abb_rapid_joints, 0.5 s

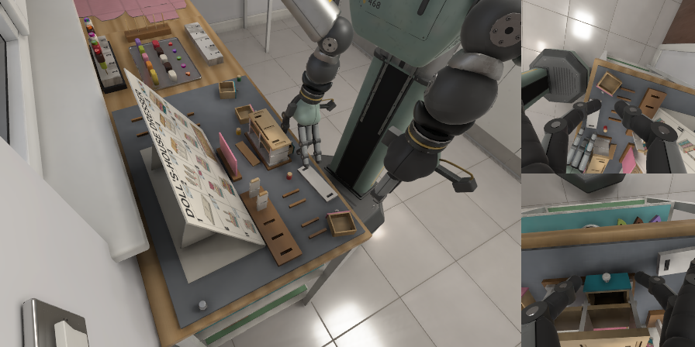R joints 106 3 -121 124 -64 -13 129, 381 -25 849, 20 -4 -98, 20 98 1, 68, tips 0 -44 145, 23 101 131, 0 42 146, -23 102 130. L joints 130 52 -123 123 -77 19 -23, 445 277 1011, 0 0 -100, 100 2 0, 16, tips 0 17 145, 23 -103 129, 0 -16 147, -23 -103 129. Torso joints 718. Base. Camera 834 341 1471, -40 -43 -81, -78 63 5
T_ROB_R: MoveAbsJ [105.9,3.2,-121.0,124.4,-63.6,-12.6,128.8], vmax, fine, tool0;
T_ROB_R: g_MoveTo 68.3;
T_ROB_R: Set_thumb [0.0,-43.8,144.9];
T_ROB_R: Set_index [23.0,100.7,131.0];
T_ROB_R: Set_middle [0.0,42.1,146.4];
T_ROB_R: Set_ring [-23.0,102.2,129.6];
T_ROB_L: MoveAbsJ [129.6,52.5,-123.0,123.2,-77.0,18.8,-22.7], vmax, fine, tool0;
T_ROB_L: g_MoveTo 16.0;
T_ROB_L: Set_thumb [0.0,17.3,145.2];
T_ROB_L: Set_index [23.0,-103.1,128.6];
T_ROB_L: Set_middle [0.0,-16.4,147.0];
T_ROB_L: Set_ring [-23.0,-102.6,129.2];
Set_torso [717.6];
Set_base [0.0,0.0,0.0];

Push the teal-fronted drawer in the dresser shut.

T_ROB_R: MoveAbsJ [105.4,0.5,-119.3,120.5,-64.5,-10.4,128.3], vmax, fine, tool0;
T_ROB_R: g_MoveTo 69.1;
T_ROB_R: Set_thumb [0.0,-44.4,144.9];
T_ROB_R: Set_index [23.0,103.7,127.9];
T_ROB_R: Set_middle [0.0,42.7,146.4];
T_ROB_R: Set_ring [-23.0,102.8,128.9];
T_ROB_L: MoveAbsJ [129.6,52.4,-123.0,123.2,-77.0,18.8,-22.6], vmax, fine, tool0;
T_ROB_L: g_MoveTo 15.8;
T_ROB_L: Set_thumb [0.0,17.2,145.2];
T_ROB_L: Set_index [23.0,-103.6,128.9];
T_ROB_L: Set_middle [0.0,-16.3,147.0];
T_ROB_L: Set_ring [-23.0,-101.9,129.5];
Set_base [-0.1,0.0,0.0];
